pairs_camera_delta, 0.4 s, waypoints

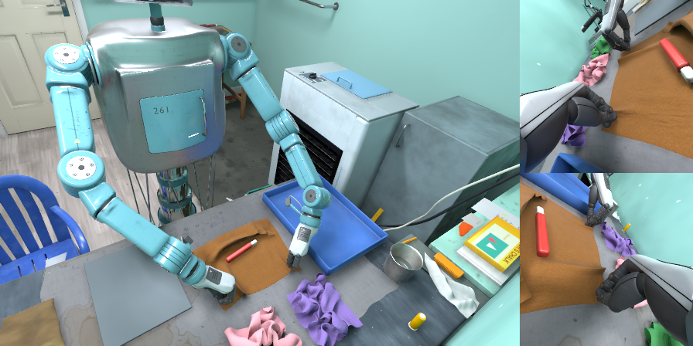R -103 347 824, -1 77 63, 99 10 -10, 0, tips 14 40 122, 22 45 124, 4 43 123. L 104 283 931, -12 81 58, 32 -52 79, 0, tips 15 -51 123, 24 -51 126, 5 -46 124. Base. Camera 814, 9 -77 -64

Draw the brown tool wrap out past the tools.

R: position x=+4 y=-6 z=-6 rotation rx=+0.2 ry=-2.4 rz=-0.8 grip=+36 thumb thumb_x=+1 thumb_y=-18 thumb_z=+2 index index_x=+0 index_y=+27 index_z=+1 middle middle_x=+1 middle_y=+29 middle_z=+2 | L: position x=+0 y=-5 z=-7 rotation rx=+0.9 ry=+2.7 rz=+1.8 grip=+37 thumb thumb_x=+0 thumb_y=+31 thumb_z=+1 index index_x=-3 index_y=-22 index_z=+0 middle middle_x=-1 middle_y=-27 middle_z=+1 | base forward=+0 left=+0 turn_left=+0.0
